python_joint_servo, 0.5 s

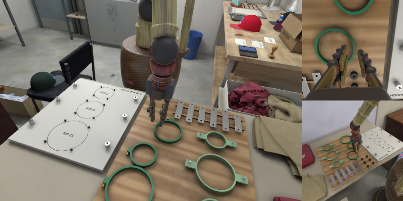R joints -42 19 29 99 -1 32 23, 425 358 71, 1 0 -100, 34 -94 0, 24. Torso joints 214. Base. Camera 832 615 559, -62 -45 -64, -61 79 4
arm.servo_j([-0.739, 0.328, 0.510, 1.729, -0.010, 0.563, 0.398])
arm.gripper.move(0.024)
torso.move(0.214)
base.move(0.000, 0.000, 0.000)

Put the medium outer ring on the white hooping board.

arm.servo_j([-0.731, 0.345, 0.515, 1.720, 0.002, 0.559, 0.389])
